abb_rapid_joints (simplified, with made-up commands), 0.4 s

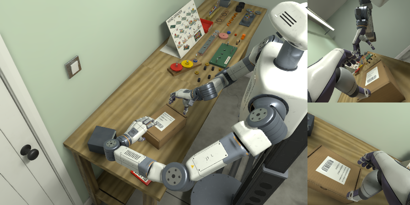R joints 27 19 -65 127 -13 -113 82, 419 -50 177, 16 4 -99, 92 -38 13, 81, tips 15 -1 124, 21 94 126, 4 94 126, -13 95 122, -27 95 107. L joints 46 33 -55 55 137 -94 -110, 506 143 164, -20 -68 -70, 32 63 -70, 80, tips 15 1 124, 21 -94 126, 4 -94 125, -12 -95 122, -28 -96 107. Torso joints 873. Base. Camera 241 815 1136, 23 -64 -73, -93 -36 2
T_ROB_R: MoveAbsJ [26.6,19.1,-64.9,127.1,-13.2,-112.6,82.4], v10, fine, tool0;
T_ROB_R: g_MoveTo 80.5;
T_ROB_R: Set_thumb [15.0,-1.3,124.4];
T_ROB_R: Set_index [21.1,94.1,125.5];
T_ROB_R: Set_middle [3.6,94.4,125.6];
T_ROB_R: Set_ring [-12.7,95.0,122.1];
T_ROB_R: Set_little [-27.3,94.6,107.2];
T_ROB_L: MoveAbsJ [46.3,33.0,-54.7,54.7,137.1,-94.2,-110.1], v10, fine, tool0;
T_ROB_L: g_MoveTo 80.3;
T_ROB_L: Set_thumb [14.9,1.1,124.4];
T_ROB_L: Set_index [21.3,-94.3,125.8];
T_ROB_L: Set_middle [4.0,-94.2,125.2];
T_ROB_L: Set_ring [-12.3,-94.7,122.0];
T_ROB_L: Set_little [-28.1,-95.9,106.7];
Set_torso [873.1];
Set_base [0.0,0.0,0.0];

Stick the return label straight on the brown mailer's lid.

Stop;
